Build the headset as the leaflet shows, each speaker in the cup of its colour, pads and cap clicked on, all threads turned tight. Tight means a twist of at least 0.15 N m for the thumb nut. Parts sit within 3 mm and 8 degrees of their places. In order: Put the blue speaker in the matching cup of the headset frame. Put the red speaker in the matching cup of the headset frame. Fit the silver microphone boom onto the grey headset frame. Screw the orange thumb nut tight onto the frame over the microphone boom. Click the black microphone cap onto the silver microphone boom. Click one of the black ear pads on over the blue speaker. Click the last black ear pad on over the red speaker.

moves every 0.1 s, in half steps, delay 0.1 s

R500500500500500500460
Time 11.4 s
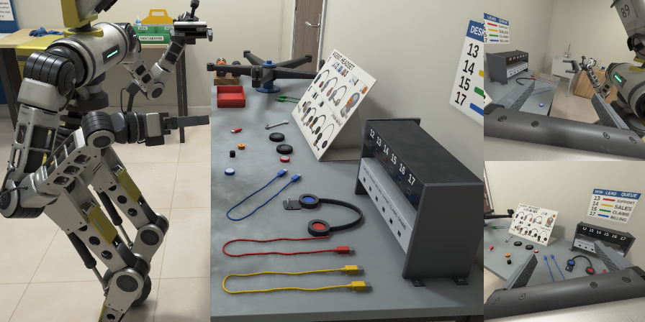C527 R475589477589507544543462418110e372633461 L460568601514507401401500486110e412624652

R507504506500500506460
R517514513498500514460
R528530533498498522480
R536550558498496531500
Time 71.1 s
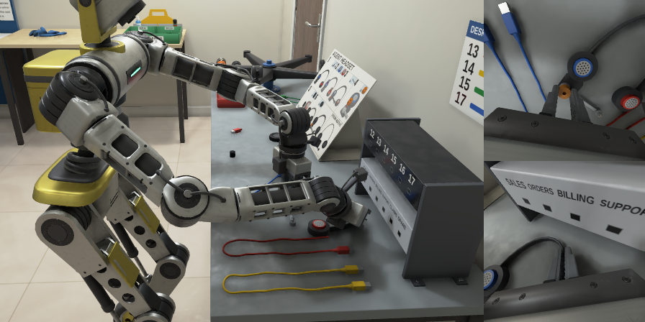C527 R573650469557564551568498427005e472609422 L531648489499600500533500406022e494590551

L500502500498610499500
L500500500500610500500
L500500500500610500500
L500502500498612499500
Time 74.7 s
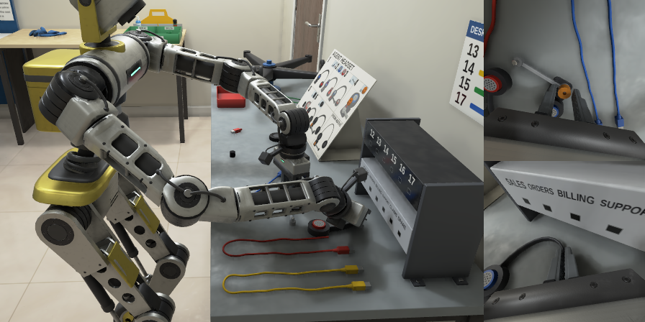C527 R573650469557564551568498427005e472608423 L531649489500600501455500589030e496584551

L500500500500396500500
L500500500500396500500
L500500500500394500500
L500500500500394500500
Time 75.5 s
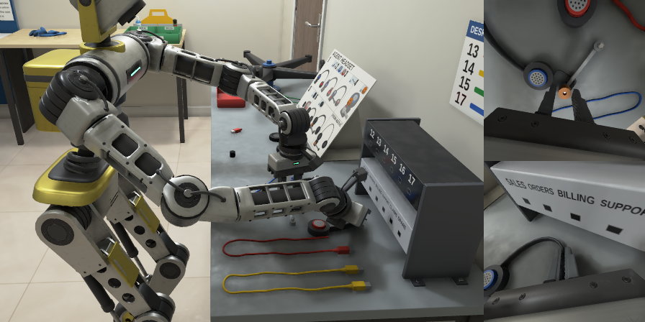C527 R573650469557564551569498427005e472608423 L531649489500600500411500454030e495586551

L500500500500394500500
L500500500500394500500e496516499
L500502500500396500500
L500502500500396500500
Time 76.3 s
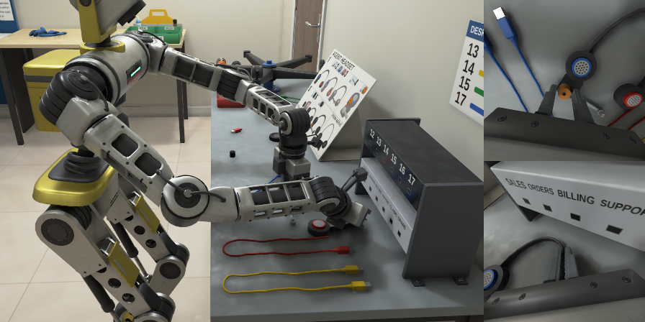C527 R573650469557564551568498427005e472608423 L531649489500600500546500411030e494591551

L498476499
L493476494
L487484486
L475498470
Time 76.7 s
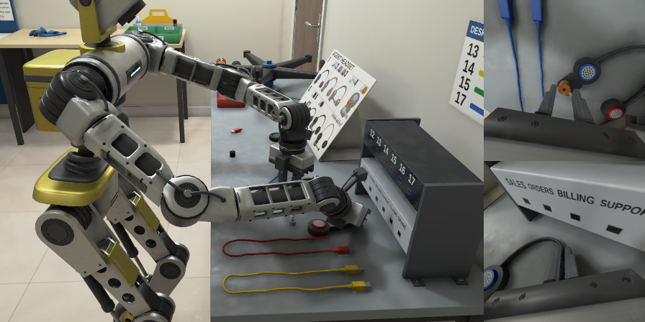C527 R573650469557564551568498427005e472608423 L531645489500600500568500427030e494590551

L466510457
L472520459
L485526473
L493528488
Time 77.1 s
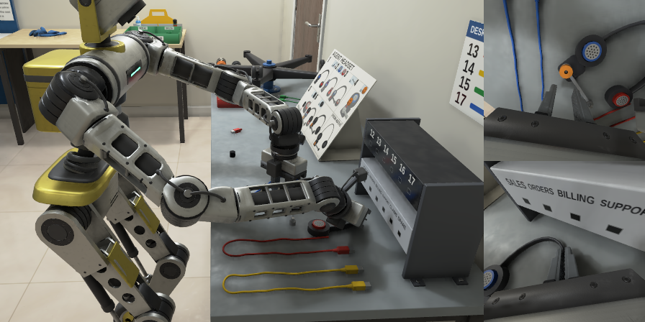C527 R573650469557564551568498427005e472608423 L525646481500600500568500427030e493591546

L499526496
L506516502
L508508500
L508502500
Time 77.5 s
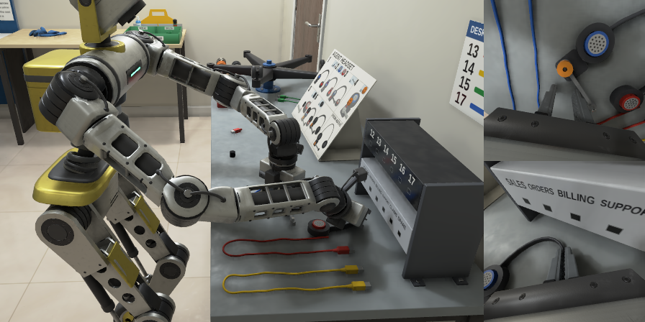C527 R573650469557564551569498427005e472608423 L525651480500600500568501427030e492593544

L506500500
hold
L500498500
L494492500
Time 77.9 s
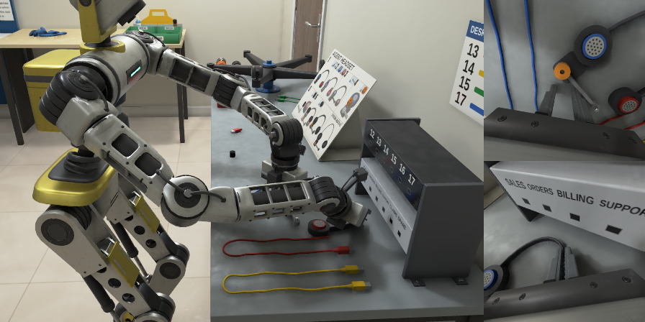C527 R573650469557564551568498427005e472608423 L526652480499600500568501427030e492593543

L489484501
L494472507
L506464516
L522470533
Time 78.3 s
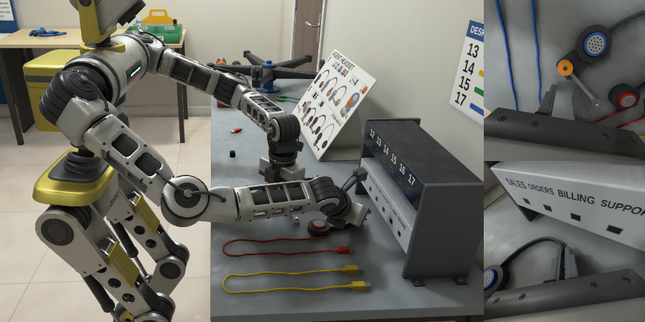C527 R573650469557564551569498427005e472608423 L524648480500600500568500427030e493592545

L532480542
L522490531
hold
hold
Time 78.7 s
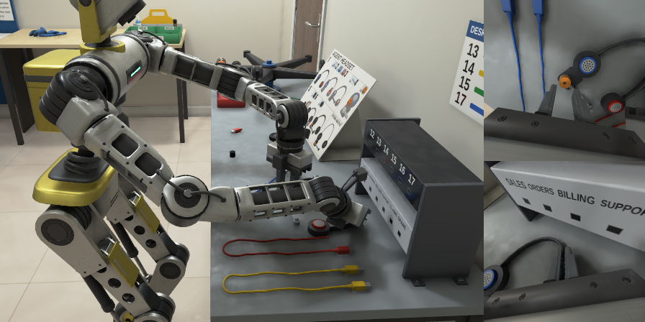C527 R573650469557564551569498427005e472608423 L529643487500600500568500427030e494589550

hold
L508504508
L513506514
L509510511
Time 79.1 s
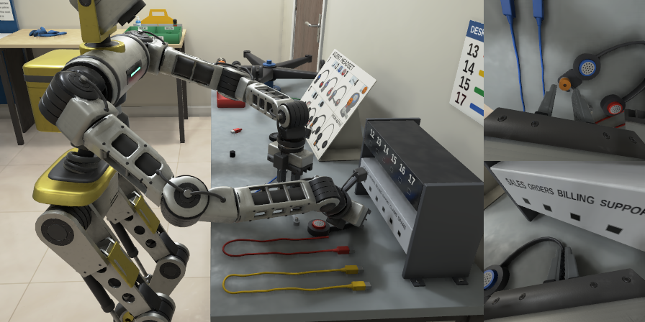C527 R573650469557564551569498427005e472608423 L530644488500600500568500427030e495589550

L503516503
L502520501
L500522500
L500514500
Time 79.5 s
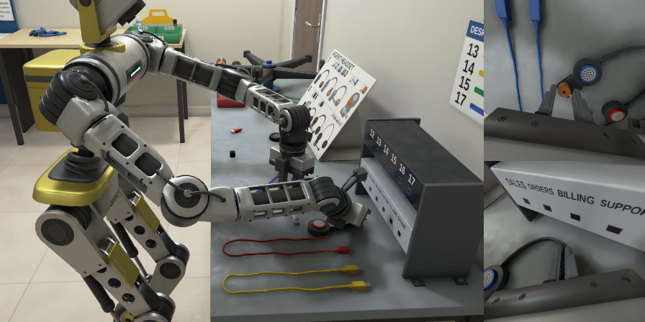C527 R573650469557564551568498427005e472608423 L531647489500600500568500427030e494590551

hold
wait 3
L500500500500500500470
hold
hold
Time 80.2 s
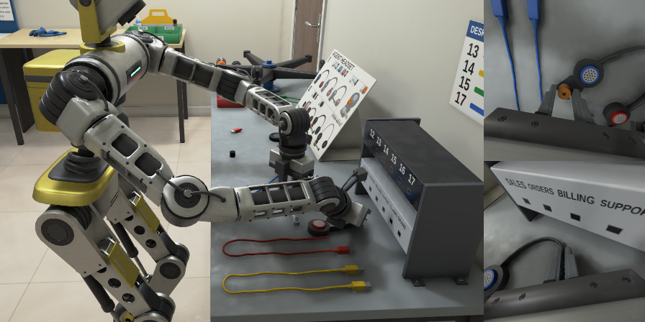C527 R573650469557564551568498427005e472608423 L531649489500600500568500427023e494591551

hold
L500500500500520500500
L500500500498558499500
L500500500498586499500
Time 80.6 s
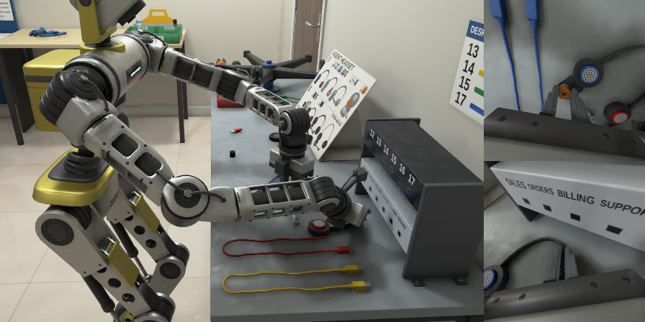C527 R573650469557564551568498427005e472608423 L531649489500600500564500423022e494591551

L500500500500596500500
L500500500500596500500
L500500500498596499500
L500500500498596499500
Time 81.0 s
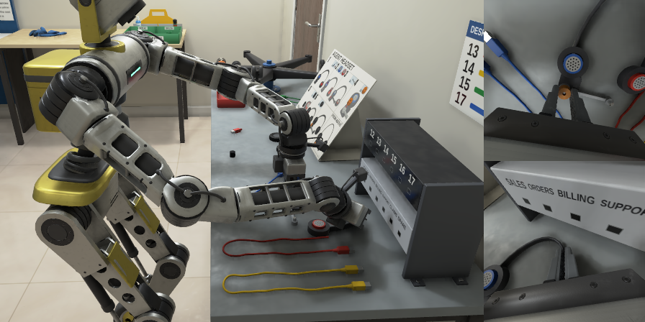C527 R573650469557564551568498427005e472608423 L531649489500600501502501400022e495589551

L500500500500596500500
L500500500500596500500
L500500500500596500500
L500500500500596500500
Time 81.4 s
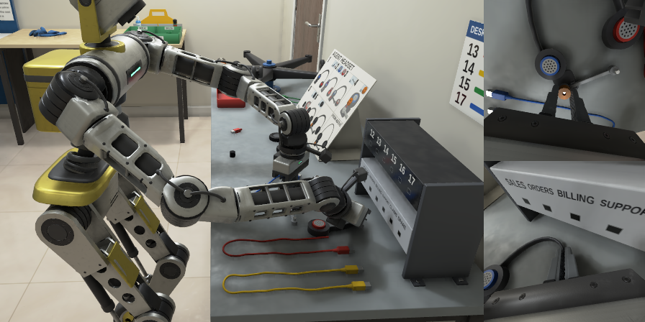C527 R573650469557564551568498427005e472608422 L531649489500600501436501423022e495587551

L499500498500598500500
L499500498498578501500
L499500498498540501500
L500500500500512500500
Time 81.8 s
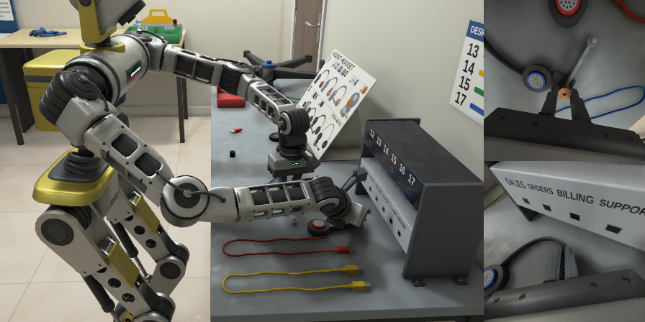C527 R573650468557564551568498427005e472608422 L531649489500600500403500477023e496586551

hold
hold
hold
L500500500500544500500
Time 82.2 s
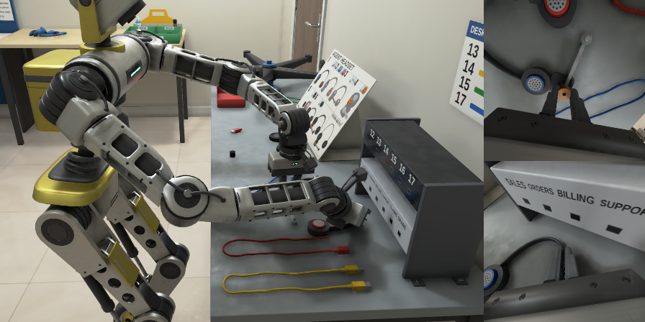C527 R573650469557564551568498427005e472608422 L531649489500600500402500482023e496586551

L500500500500580500500
L498500499500562500500
hold
hold
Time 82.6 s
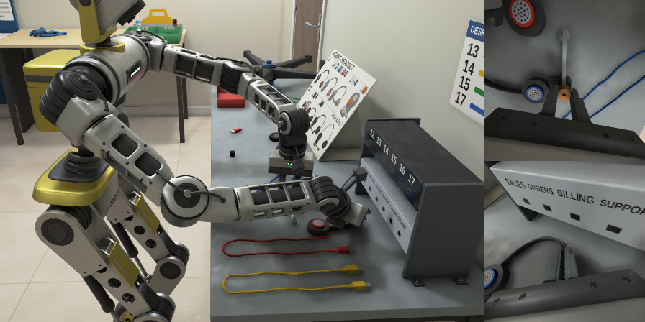C527 R573650469557564551568498427005e472609422 L531649489500600501402500519023e496585551

hold
hold
R500500500500500500531 L500500500500502500510
L500500500500502500507
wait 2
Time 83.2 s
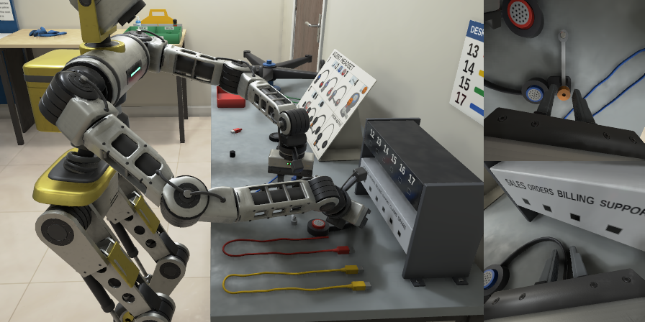C527 R573650469557564551568498427036e472609422 L531649489500600501402500520030e496585551

L501488502498500501500
L503466503496498501500
L510442509489494501500
L518426517482492503500
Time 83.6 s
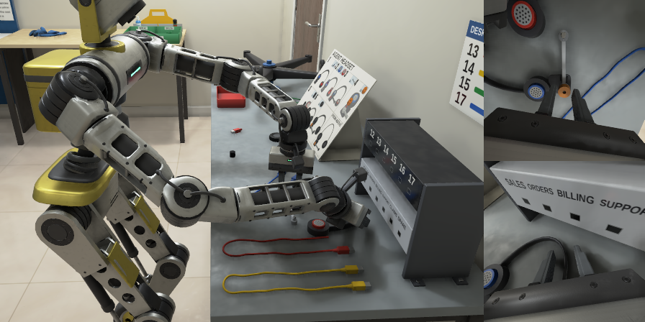C527 R573650469557564551568498427036e472608422 L532645489500600499402500520030e496584553

R496490505499498502500 L531420531478488504500e506480554
R490468512499496502500 L539424540472484503500e501490565
R473456530497494503500 L544430543470484504500
R451456555495492505500 L546432544470484504500
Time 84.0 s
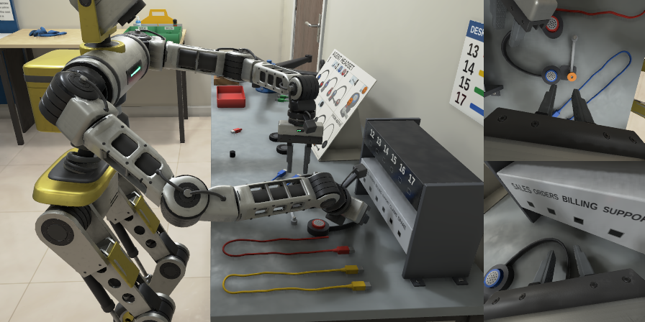C527 R572647470556565552569498428036e472608421 L537629495499598483401501511030e497579564

R435466575496492505500 L546434542468484502500
R429480582496492505500 L546434544469484500500
R427490583496492505500 L546434544471484498500
R429492584496492505500 L545436541471484498500
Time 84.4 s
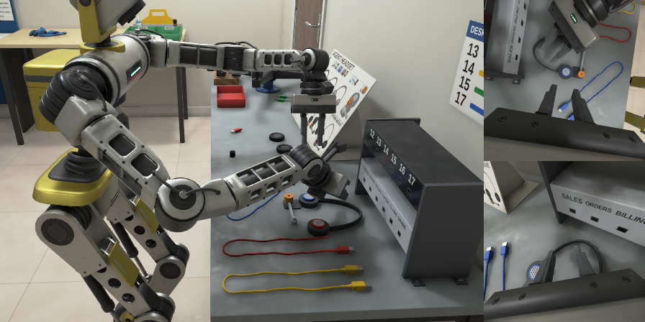C527 R559640484551568553573498432036e470608418 L547615505501592460400500499030e496577576

R426494585496490505500 L535448532475486499500
R426496585496490505500 L523468521482490499500
R426496585496492505500 L512486510488494497500
R428496586495492505500e505518541
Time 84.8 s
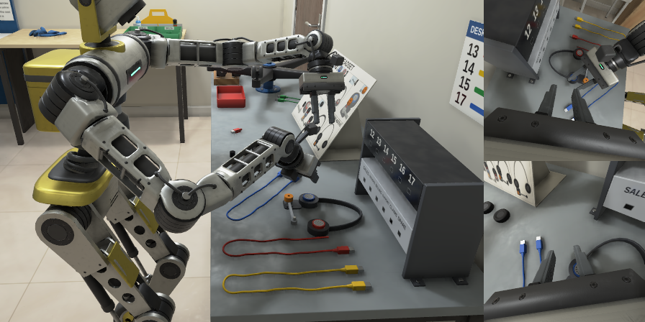C527 R543638503545572554578499437036e470610421 L555603512507583445401500489030e494576582

R429496584495490503500 L500500500
R427494583495490503500
R427494583495490505500
R426494585496492505500 L500500500
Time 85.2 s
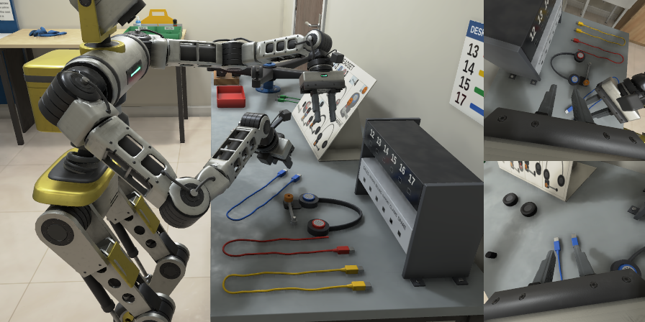C527 R528637521539575554581499442036e471614431 L555603512508582443401501488030e494577583

R429496584496492505500
R427496583495492505500
R427496583495492503500
R427498583495490503500
